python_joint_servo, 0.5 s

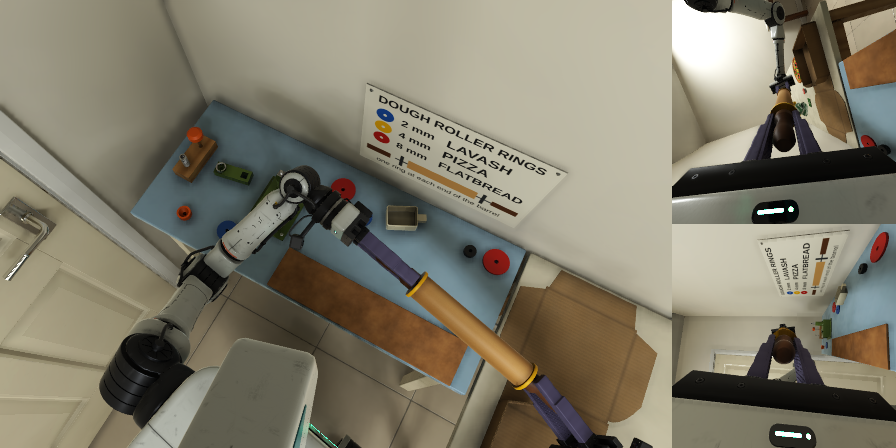R joints 4 36 15 89 -47 86 -159, 437 -261 227, 25 95 16, -12 19 -97, 33. L joints 31 23 -12 105 -77 81 -147, 442 24 275, -2 -99 -17, 15 16 -98, 33. Torso joints 361. Base. Camera 189 -10 1130, 28 22 -94, 62 -78 0
right.servo_j([0.066, 0.635, 0.266, 1.557, -0.820, 1.508, -2.773])
right.gripper.move(0.033)
left.servo_j([0.533, 0.398, -0.210, 1.825, -1.337, 1.411, -2.574])
left.gripper.move(0.033)
torso.move(0.361)
base.move(0.000, 0.000, 0.000)

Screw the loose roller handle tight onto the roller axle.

right.servo_j([0.063, 0.626, 0.268, 1.553, -0.809, 1.508, -2.775])
right.gripper.move(0.000)
left.servo_j([0.544, 0.424, -0.237, 1.824, -1.318, 1.386, -2.074])
left.gripper.move(0.047)
